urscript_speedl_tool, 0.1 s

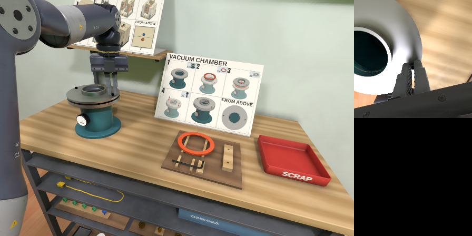R -206 240 599, 0 100 -1, 95 0 30, 8. Base. Camera 405, 4 48 88, 100 -8 0

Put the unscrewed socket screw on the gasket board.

speedl(in_tool([0.000, 0.000, 0.000, 0.04, -0.01, -2.19]), a=5)
rq_move(255)
set_base([0.000, 0.000, 0.00])
